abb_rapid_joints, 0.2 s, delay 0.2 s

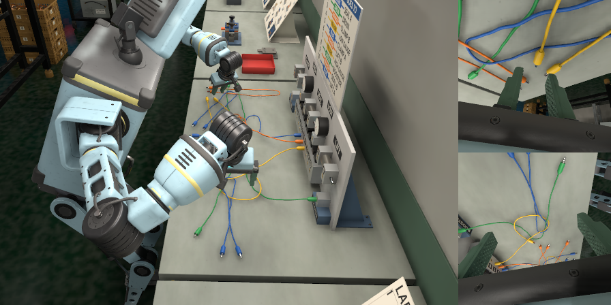R joints 109 75 -57 113 115 -102 -45, 406 -342 239, 0 34 -94, -100 1 0, 110. L joints 120 75 -106 119 78 -108 163, 361 467 58, -26 43 -87, -87 -49 1, 32. Torso joints 415. Base. Camera 393 -1113 912, 1 80 -60, 100 0 2
T_ROB_R: MoveAbsJ [109.3,74.7,-57.4,112.8,114.6,-101.7,-45.0], vmax, fine, tool0;
T_ROB_R: g_MoveTo 109.6;
T_ROB_L: MoveAbsJ [120.2,74.8,-106.0,118.5,77.5,-108.0,162.8], vmax, fine, tool0;
T_ROB_L: g_MoveTo 31.5;
Set_torso [415.4];
Set_base [0.0,0.0,0.0];

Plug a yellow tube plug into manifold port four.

T_ROB_L: MoveAbsJ [116.9,75.2,-107.2,118.8,75.1,-104.9,164.7], vmax, fine, tool0;
T_ROB_L: g_MoveTo 21.2;
